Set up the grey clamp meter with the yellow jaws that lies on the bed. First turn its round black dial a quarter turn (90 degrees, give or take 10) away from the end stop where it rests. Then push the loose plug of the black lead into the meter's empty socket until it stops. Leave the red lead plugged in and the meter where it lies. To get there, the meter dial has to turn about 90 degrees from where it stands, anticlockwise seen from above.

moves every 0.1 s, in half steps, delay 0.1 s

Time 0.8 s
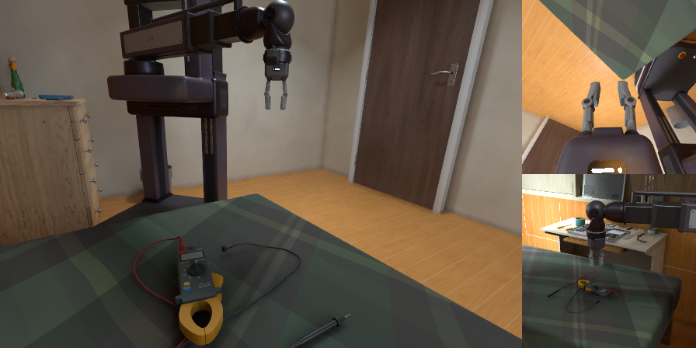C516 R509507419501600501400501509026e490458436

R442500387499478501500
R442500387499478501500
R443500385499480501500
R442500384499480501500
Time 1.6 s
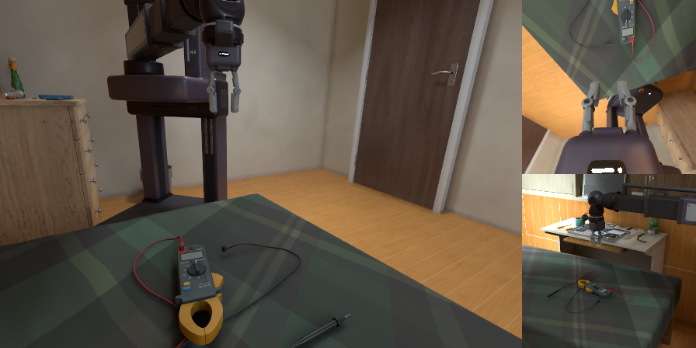C516 R483507368500600501403501476026e470458391

R464500427499486501500
R473500446499490501500
R484500466
R491500479499496499500
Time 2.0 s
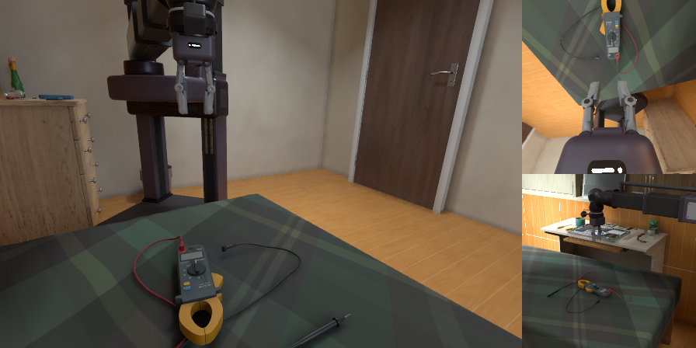C516 R476507353500600501406500467026e463458376

R496500490
hold
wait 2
R500506500
R500514500e503514500
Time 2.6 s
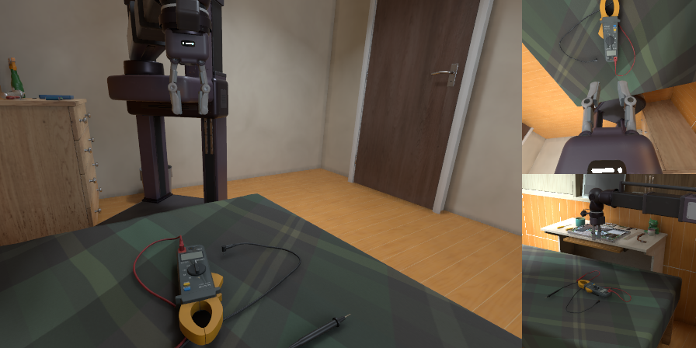C516 R475507351501600500406501466026e462458374

R500524500e503524500
R500534500e503534500
R500542500e503540500
R500550500e503542500
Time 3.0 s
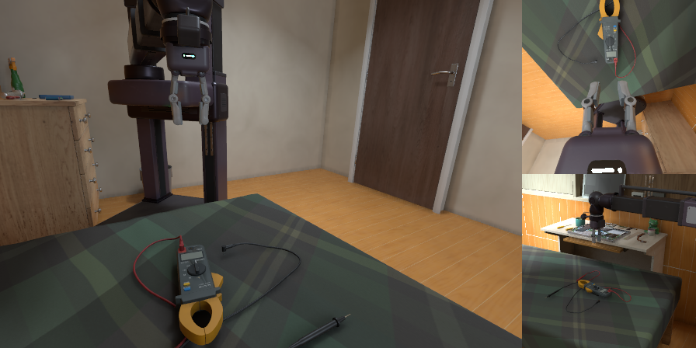C516 R475512352500600500406500466026e462463374

R500558500e501544499
R500558500e501544499
R500556500e501542499
R500556500e501542499
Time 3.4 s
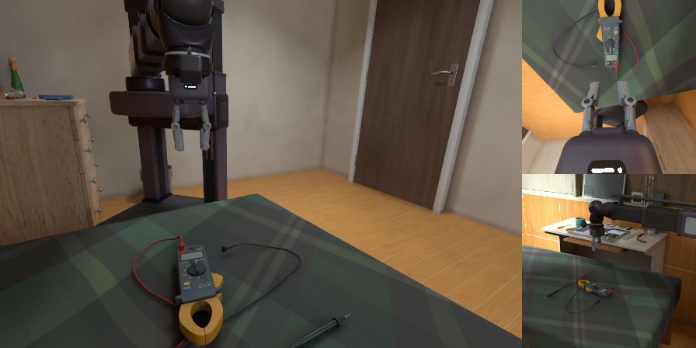C516 R475521352500600500406500466026e462473374

R500556500e501544499
R500556500e501542499
R500556500e501544499
R500556500e501544499
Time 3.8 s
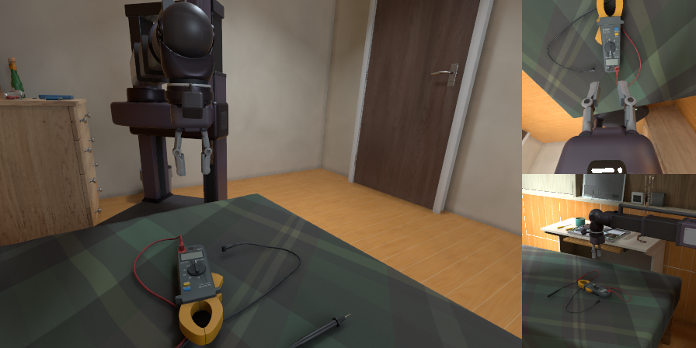C516 R475532352500600500406500466026e462483374

R500554500e501542499
R500558500e501542499
R500556500e501544499
R500554500e501542499
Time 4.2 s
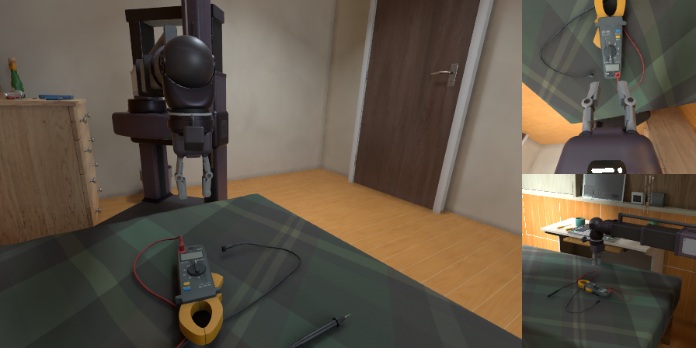C516 R475542352500600500406500466026e462493374

R500556500e501544499
R500556500e501544499
R500556500e501542499
R500556500e501542499
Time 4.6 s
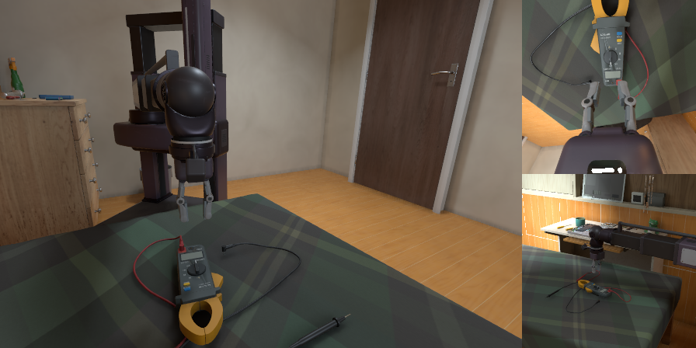C516 R475552352500600500406500466026e462503374

R500556500e501544499
R500554500e501544499
R500548500e501542499
R499538499e501538499
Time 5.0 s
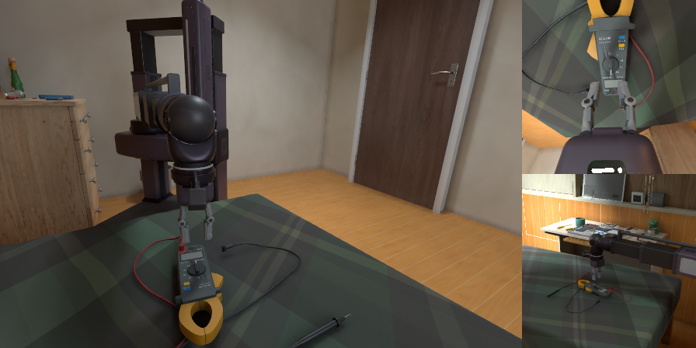C516 R475562352500600500406500466026e462513374

R499524499e501524499
R500508500
hold
hold
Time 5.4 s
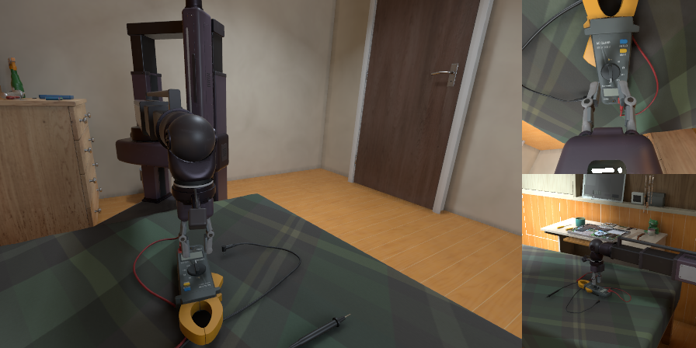C516 R475568351500600500406500466026e462519374

hold
R499500496501500501493
R499500493500502503500
R499500493
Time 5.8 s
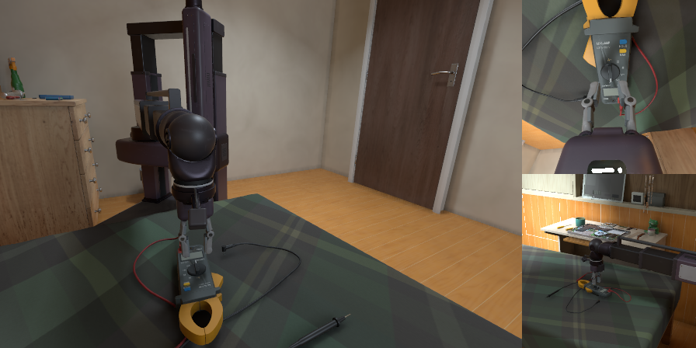C516 R475568351500600500406500466023e462519373

R499500496
hold
R499500499
hold
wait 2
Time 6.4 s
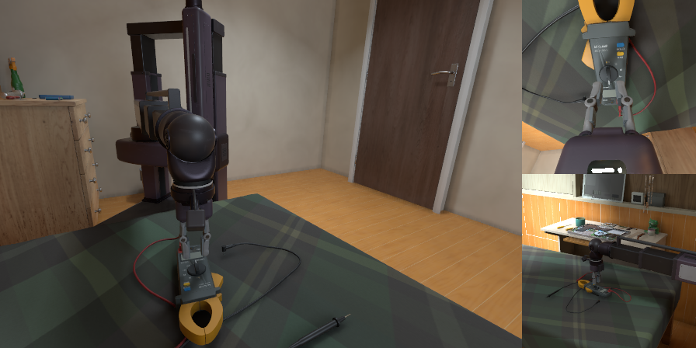C516 R474568350499600500406499467019e462519372

R500506500
R500518500e500518500
R500528500e500528500
R500530500e500530500
R500522500e500522500
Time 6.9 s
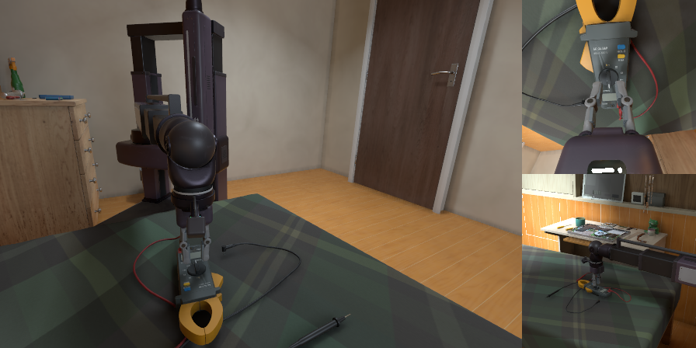C516 R474571350499600500406499467019e462522372

hold
hold
hold
R500498500500500500482
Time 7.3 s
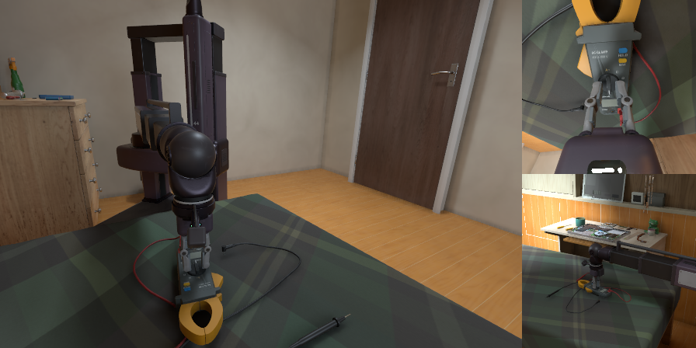C516 R474574350499600500406499467019e462525372

hold
R500500500
hold
hold
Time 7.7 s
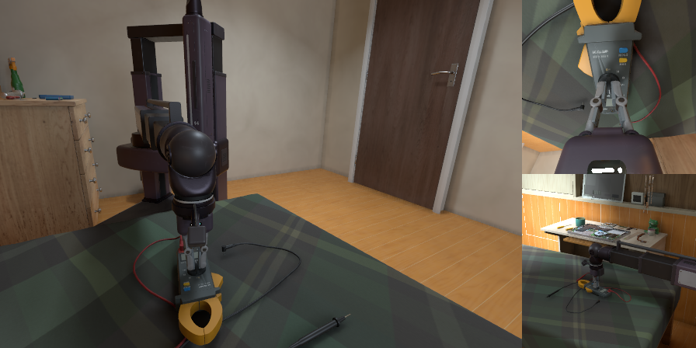C516 R474574350499600500406499467006e462525372

hold
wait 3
R500502500
R500504500
hold
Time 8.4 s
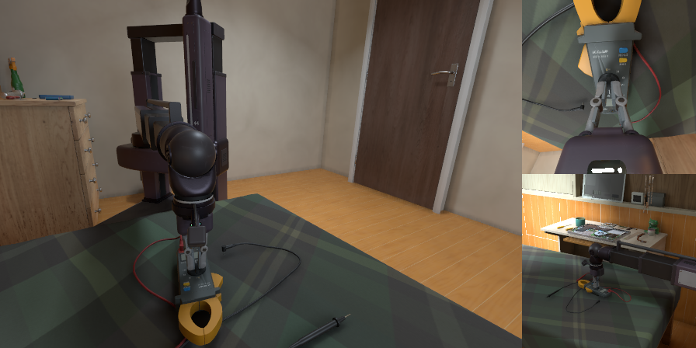C516 R474574350499600500406499467006e462525372

hold
hold
R500504500500488500500
R500504500500472500500
R500504500501454501500
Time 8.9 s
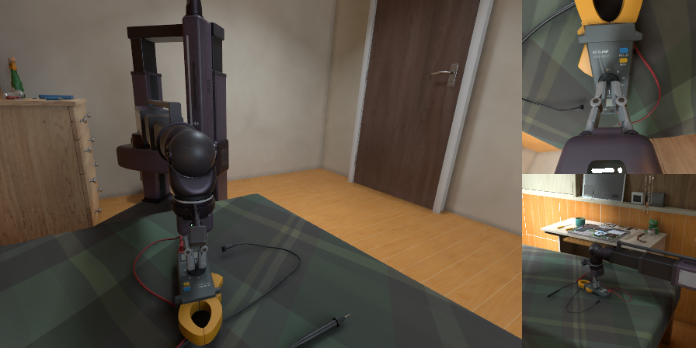C516 R474574350499600499407499463006e462525372

R500504500503436500500
R500502500503422500500
R500502500500414500500
R500502500500410500500
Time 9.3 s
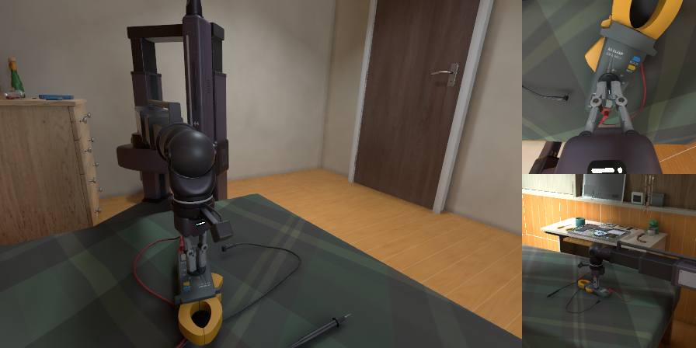C516 R474574350500600500432500426006e462525372

R500502500501408501500
R500502500501414501500
R501502501501422501500
R501502501500434500500
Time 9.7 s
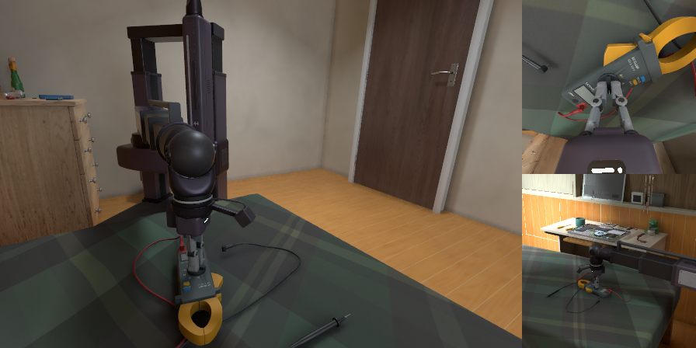C516 R474574350500600499484499401006e462525372

R501502501500448500500
R501502501503466500500
R501502501503480500500
hold
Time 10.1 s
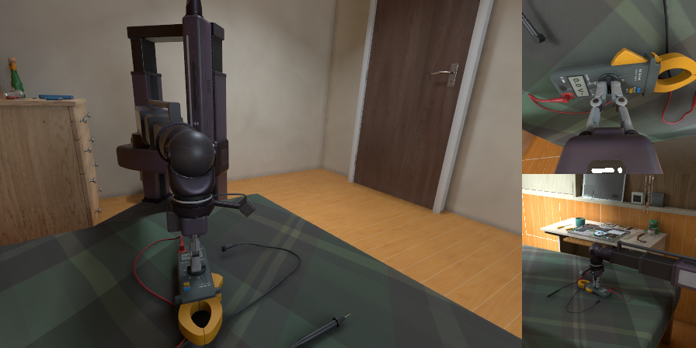C516 R474574350500600499530499405006e462525372

R501502501500498500511
hold
hold
hold
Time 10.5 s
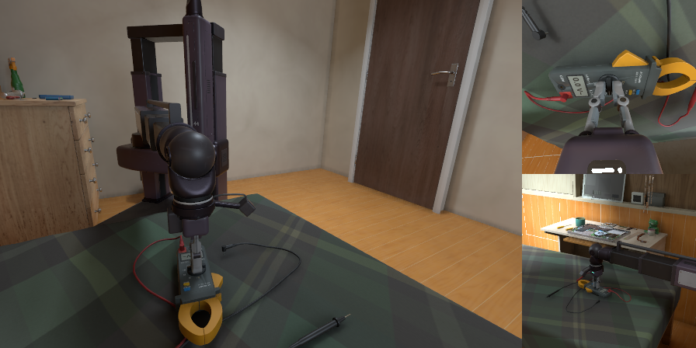C516 R474574350500600499534499406014e462525372

hold
hold
R500496500
R500486500e500486500
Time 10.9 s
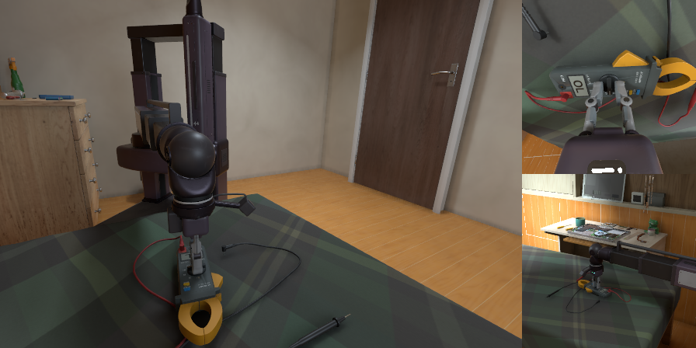C516 R474574350500600499534499406017e462525373

R500474500e500474500
R500474500e500474500
R500486500
hold
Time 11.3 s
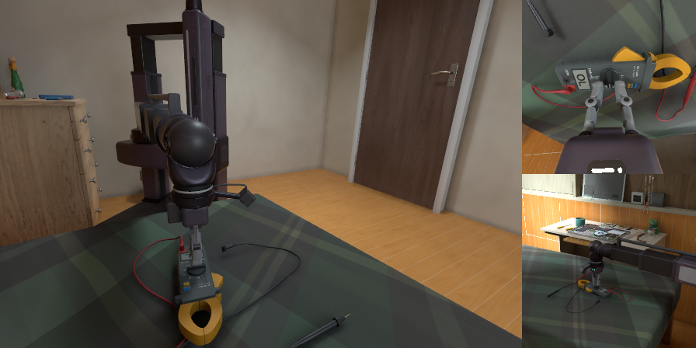C516 R474569350500600499534499406017e462521373

hold
hold
hold
R508500526499494499505
R517500553499490499500
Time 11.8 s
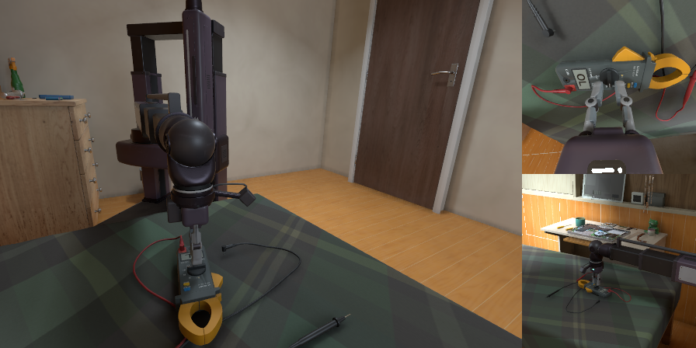C516 R474570350500600499534499406017e462521373

R525500576496486498500
R531500584496484498500
R526498577497484497500
R518498557497488497500
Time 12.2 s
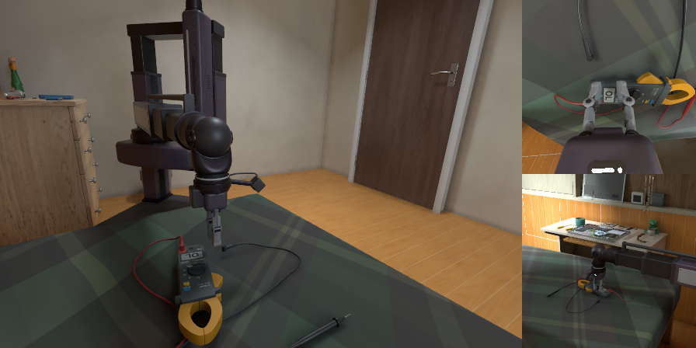C516 R480570365501600497543497410022e465521388

R512500536499492499500
R508500520
R504500507
hold
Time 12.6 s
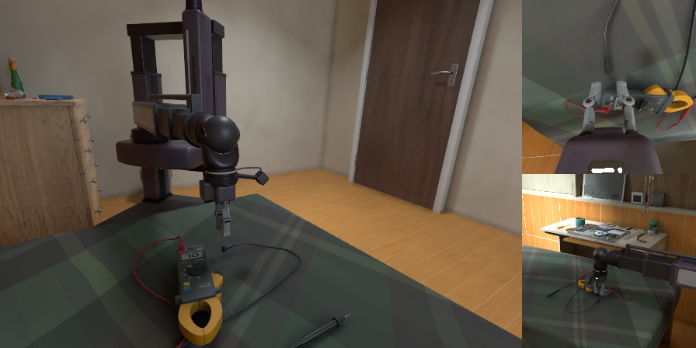C516 R483570374502600495549495413022e467521397

hold
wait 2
R500506500
R500518500e499520501
R500534500e499532501
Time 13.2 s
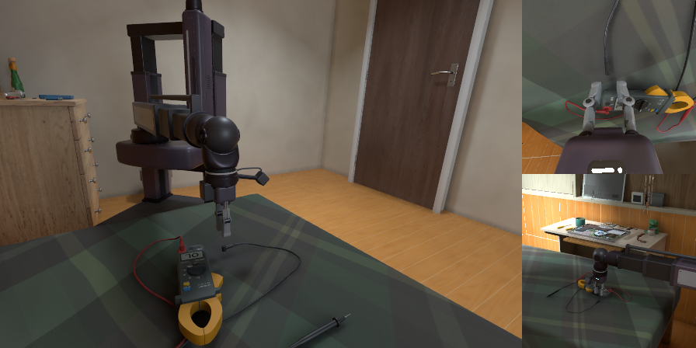C516 R483570374503600496549495413022e467521397

R500544500e499542501
R500542500e499544501
R500532500e499532501
hold
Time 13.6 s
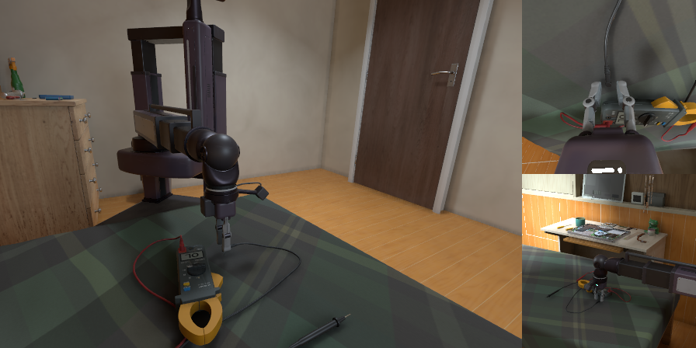C516 R483579374503600496549495413022e467529397

hold
hold
R500500500500500500478
hold
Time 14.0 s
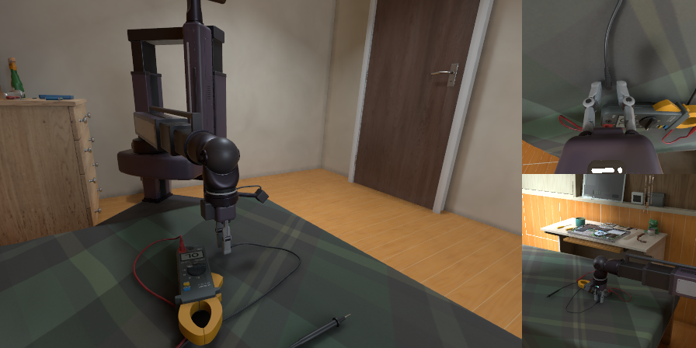C516 R483580374503600496549495413022e467531397

hold
hold
hold
hold
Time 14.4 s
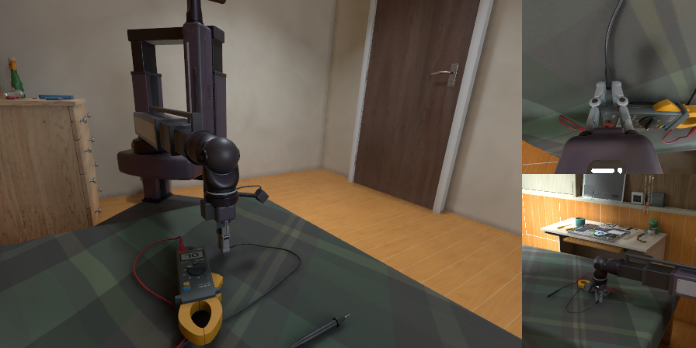C516 R483580374503600496549495413008e467531397

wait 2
R500496500
R500482500e499482501
R500466500e499466501
R500458500e499458501
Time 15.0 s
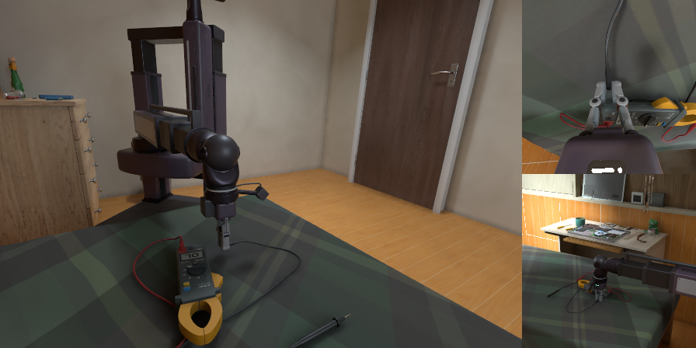C516 R483577374503600496549495413008e467530397

R500460500e499460501
R500474500e499474501
R500490500
hold
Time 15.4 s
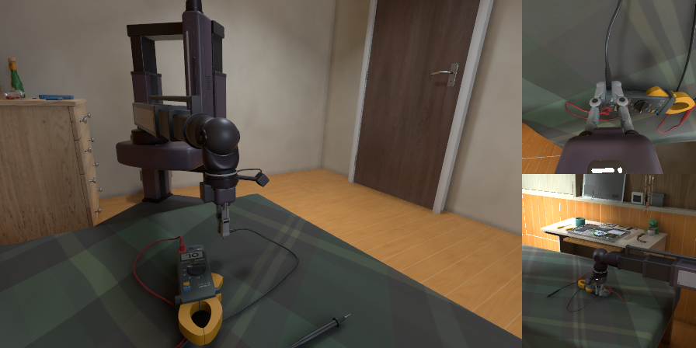C516 R483570374503600496549495413008e467522397

hold
hold
R483498494496504498500
R465498486492510497500
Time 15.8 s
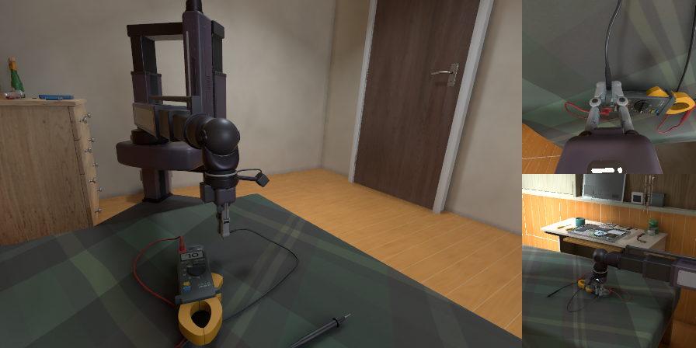C516 R483571374503600495548495413008e467522397

R450498482490516496500
R444498479489518494500
R451498480489516494500
R461498485492512497500
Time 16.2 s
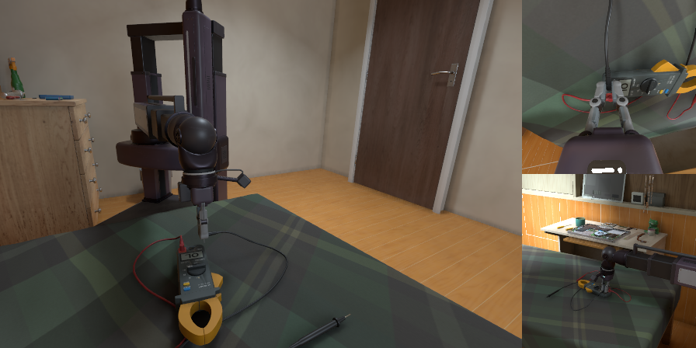C516 R472570370506599487538486408008e457522398

R475498491494508500500
R486498494497504500500
hold
hold
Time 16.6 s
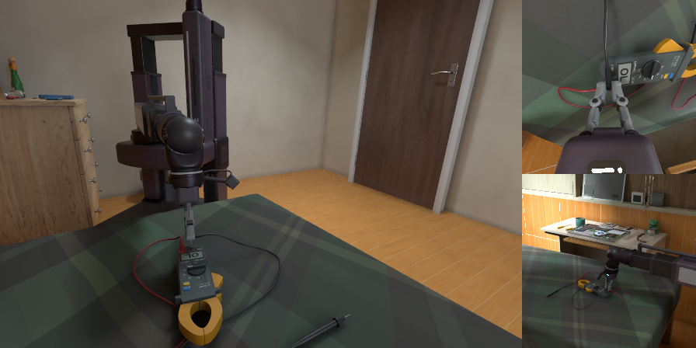C516 R467570368506598483533482407008e451522398

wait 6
R500500500
R500502500
R500504500
R500504500
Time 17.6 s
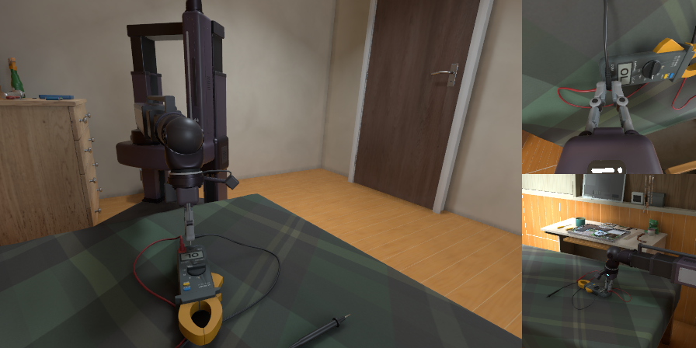C516 R467570368506598484533483407008e451522398

R500506500
R500508500
R500508500
R500508500
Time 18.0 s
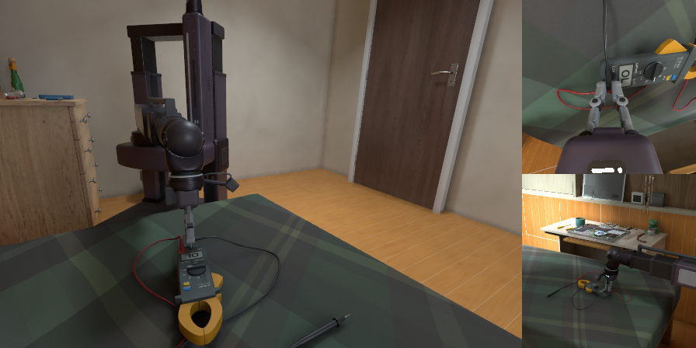C516 R467572368506598484533483407008e451523398

R500510500
R500510497
R500510497
R500510497
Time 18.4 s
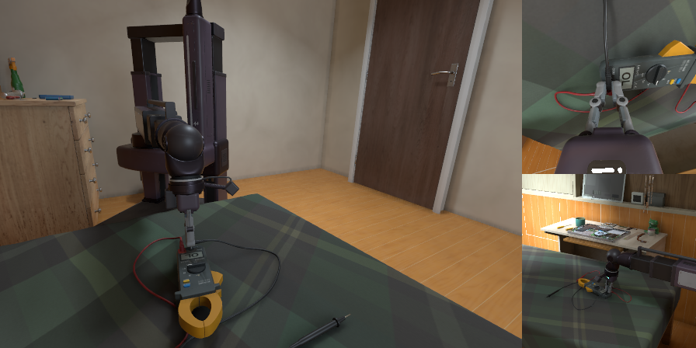C516 R467574369506599484533483407008e451525398

R500510497
R501508499
R500508497
R500508497
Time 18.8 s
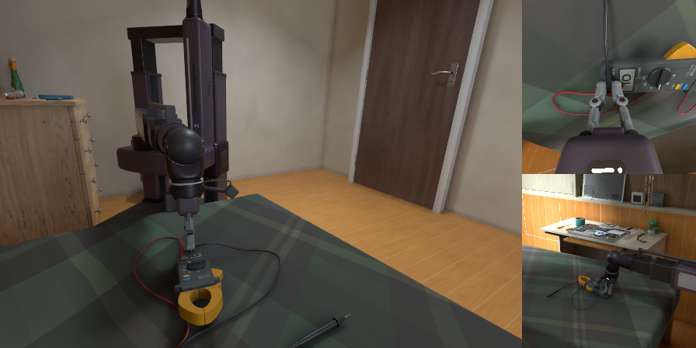C516 R467576369506598483533483407008e451527398

R501508499
R501506499
R501506499
R500500500
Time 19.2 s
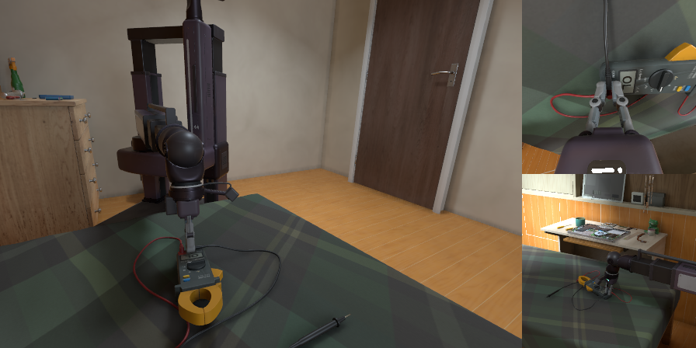C516 R467577368506598483533482407008e451529398

hold
hold
hold
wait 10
R500500500500500500512
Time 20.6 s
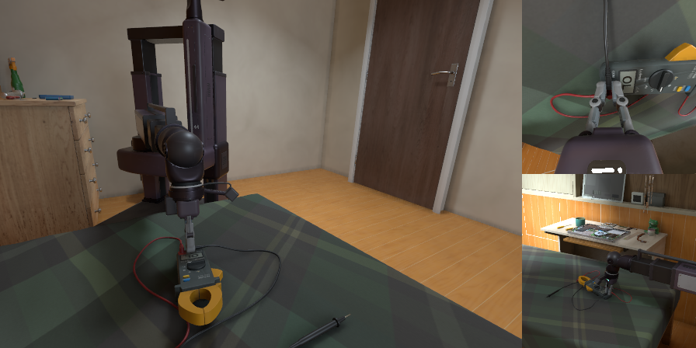C516 R467577368506598484533482407008e451529398

hold
hold
hold
hold
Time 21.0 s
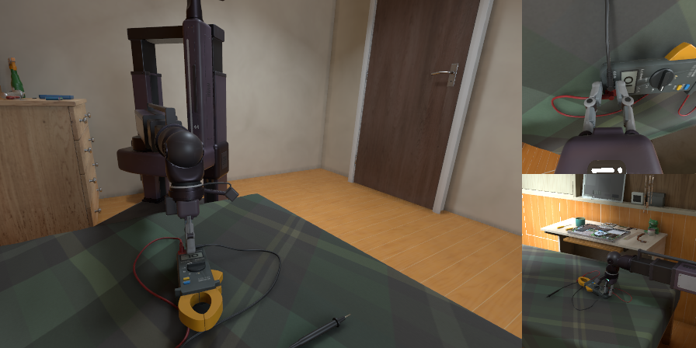C516 R467577368506598484533482407020e451529398

hold
R500498500
R500488500e500488500
R500472500e500472500
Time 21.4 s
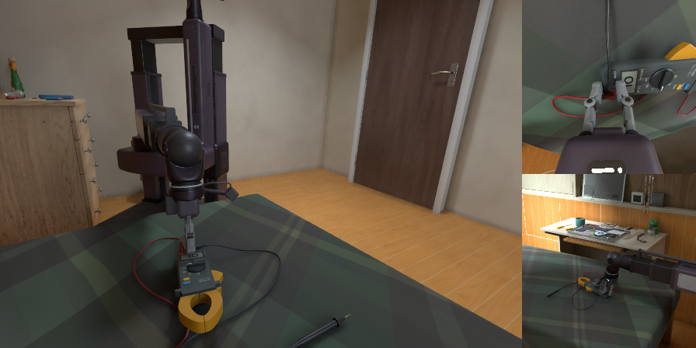C516 R467576368506598483533482407020e451529398

R500456500e500460500
R500446500e499456501
R500444500e499456501
R500444500e499456501
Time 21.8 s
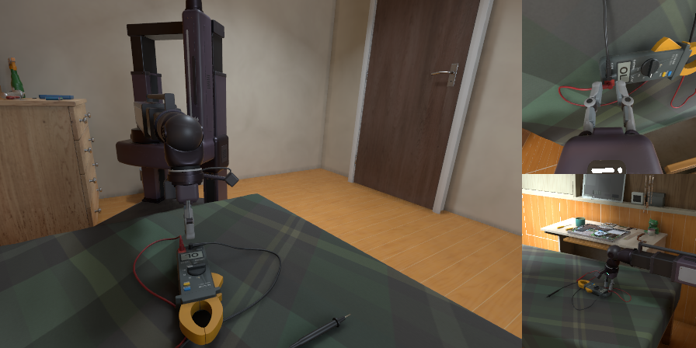C516 R467567368506598483533482407020e451521399

R500444500e500458500
R500450500e501456499
R500464500e502464496
hold
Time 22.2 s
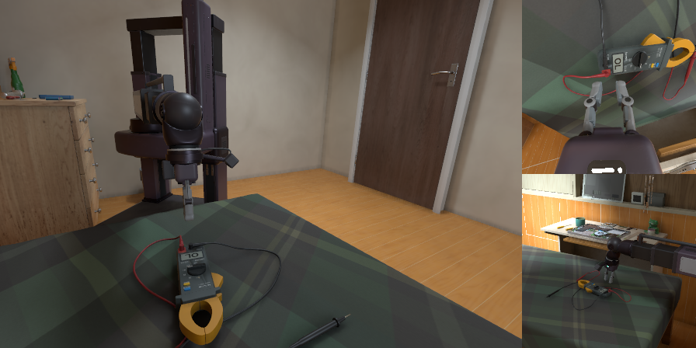C516 R467558369506598483533482407020e451511399

hold
hold
hold
hold
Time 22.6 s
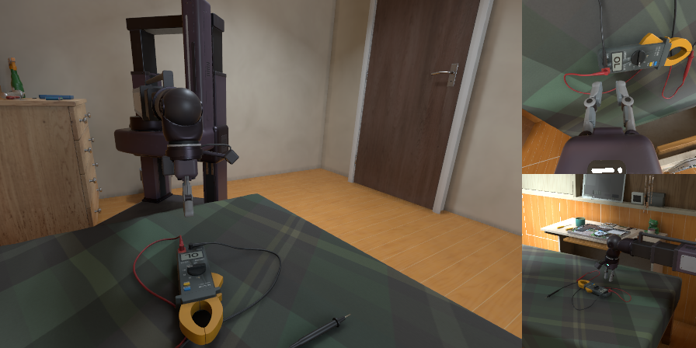C516 R467557369506598483533482407020e451509399

hold
hold
hold
hold
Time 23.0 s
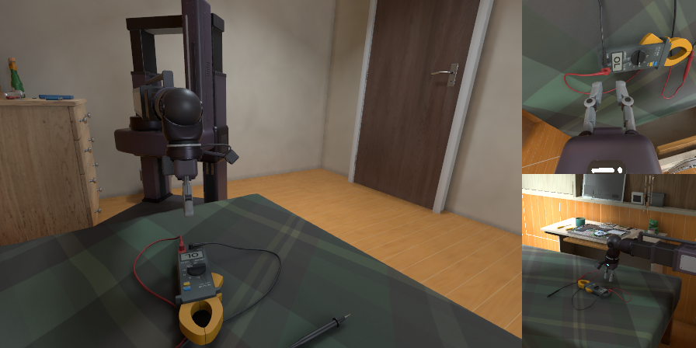C516 R467557369506598483533482407020e451509399

hold
hold
hold
hold
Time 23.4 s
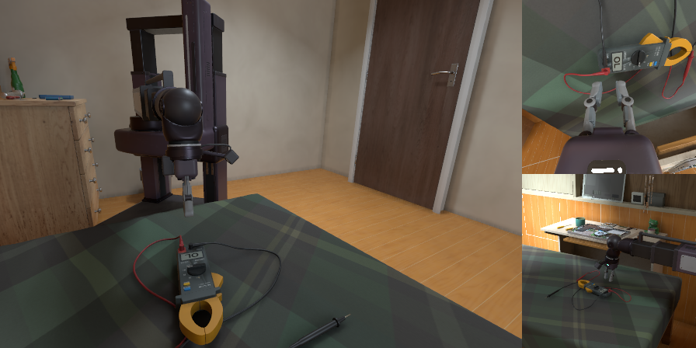C516 R467557369506598483533482407020e451509399

hold
hold
hold
hold
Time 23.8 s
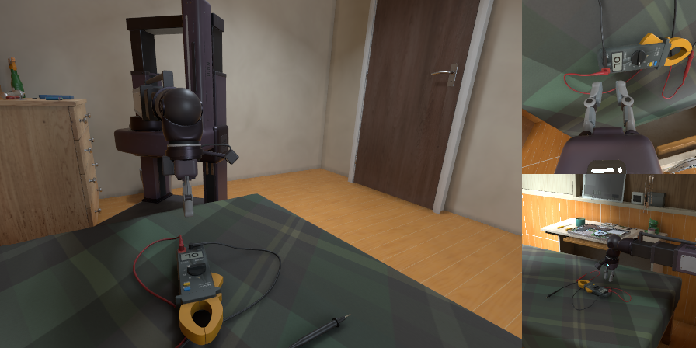C516 R467557369506598483533482407020e451509399

done
